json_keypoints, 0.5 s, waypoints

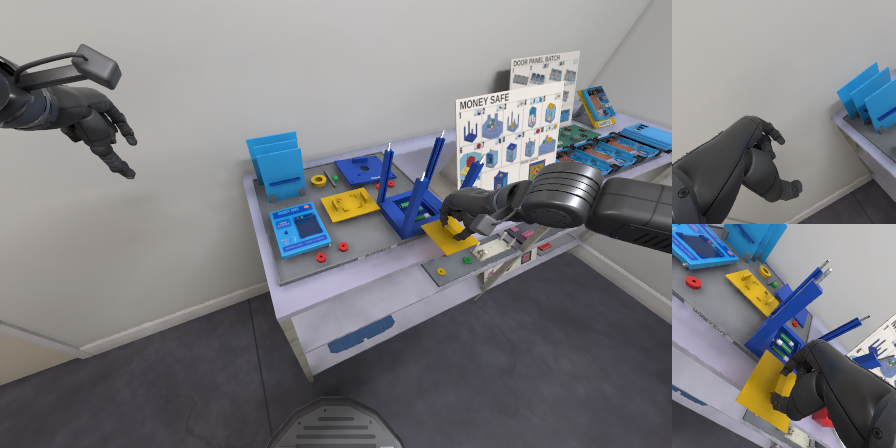R 506 -269 79, 10 -8 -99, 91 41 6, 16, tips 15 24 124, 15 66 125, 7 45 63, -10 43 56, -22 42 51. L 500 346 274, 24 9 -97, -91 -33 -26, 40, tips 15 -9 125, 15 -85 125, 6 -44 74, -10 -40 66, -21 -39 59. Base. Head 0 38. Camera 156 -1 470, 68 0 -73, 0 -100 0
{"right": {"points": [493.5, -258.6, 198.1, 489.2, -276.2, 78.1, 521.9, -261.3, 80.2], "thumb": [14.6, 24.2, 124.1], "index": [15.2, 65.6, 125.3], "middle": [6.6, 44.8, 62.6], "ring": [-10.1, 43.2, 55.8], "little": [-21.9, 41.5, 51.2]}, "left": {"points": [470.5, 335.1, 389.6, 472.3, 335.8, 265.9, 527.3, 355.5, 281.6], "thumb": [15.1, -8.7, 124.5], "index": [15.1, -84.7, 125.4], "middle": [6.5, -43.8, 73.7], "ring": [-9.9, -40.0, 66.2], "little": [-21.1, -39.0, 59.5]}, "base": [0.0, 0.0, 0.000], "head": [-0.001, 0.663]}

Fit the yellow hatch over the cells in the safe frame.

{"right": {"points": [568.3, -233.8, 198.2, 570.6, -248.7, 78.6, 590.1, -239.9, 79.8], "thumb": [16.3, 41.2, 119.6], "index": [17.9, 47.8, 119.8], "ring": [-10.3, 43.5, 55.5], "little": [-21.3, 40.7, 51.5]}, "left": {"points": [470.5, 335.7, 389.5, 472.3, 336.8, 265.8, 527.3, 356.0, 281.5], "thumb": [15.1, -9.0, 124.5], "index": [15.1, -84.0, 125.4], "middle": [6.5, -43.8, 73.8], "ring": [-10.0, -40.0, 65.7], "little": [-20.9, -38.9, 59.5]}, "base": [0.7, -0.7, 0.001]}
